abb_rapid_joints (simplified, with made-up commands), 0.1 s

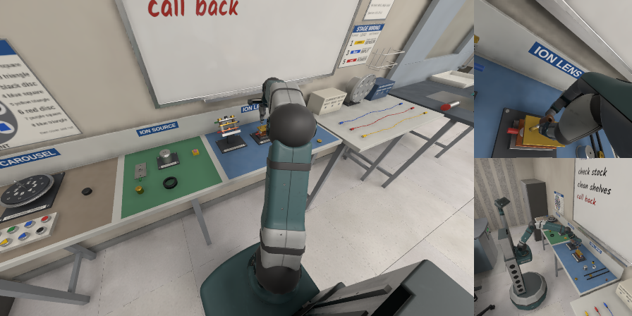R joints 31 27 77 39 -2, 625 -328 125, -1 -2 -100, 87 -50 0, 3, tips 15 35 124, 16 60 125, 6 45 62. Torso joints 460. Base. Head -27 44. Camera 13 135 566, 64 -33 -69, -46 -89 0
MoveAbsJ [31.3,26.7,76.9,39.1,-2.0], v10, fine, tool0;
g_MoveTo 2.6;
Set_thumb [14.8,34.7,124.3];
Set_index [16.3,59.6,125.4];
Set_middle [6.4,45.0,62.4];
Set_torso [459.6];
Set_base [0.0,0.0,0.0];
Set_head [-27.2,43.8];

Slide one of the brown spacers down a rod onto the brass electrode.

MoveAbsJ [31.5,26.8,76.9,39.2,-2.1], v10, fine, tool0;
g_MoveTo 0.0;
Set_thumb [15.7,44.4,121.7];
Set_index [17.7,49.5,122.0];
Set_middle [6.4,45.0,62.2];
Set_base [0.1,0.0,0.0];
